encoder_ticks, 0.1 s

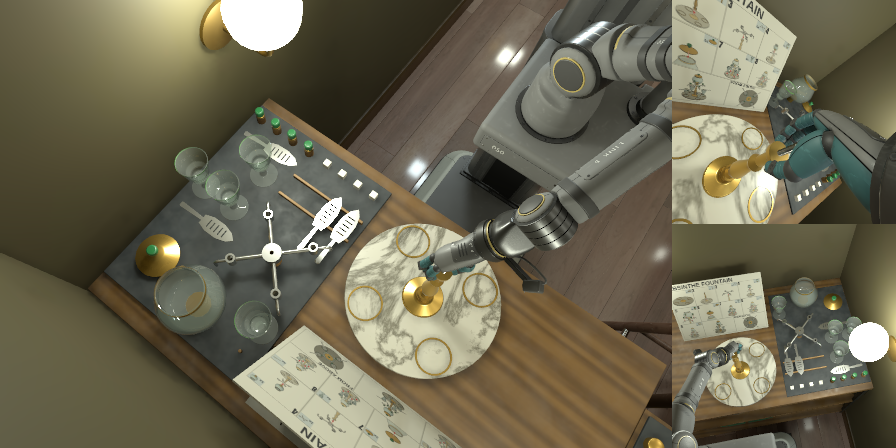R joints -73 36 -73 114 8 32 53, 493 8 232, -1 1 -100, 67 -74 -1, 25, tips 13 20 105, 20 58 105, 5 58 105. Torso joints 586. Base. Camera 770 -11 1044, -27 -21 -94, -61 79 0
1222,2458,1223,3349,2137,2411,2646,25,13,20,105,20,58,105,5,58,105,586,0,0,2048

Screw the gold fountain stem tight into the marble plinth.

1288,2662,1208,3157,2228,2737,2960,10,14,36,101,19,51,104,6,51,103,586,0,0,2048
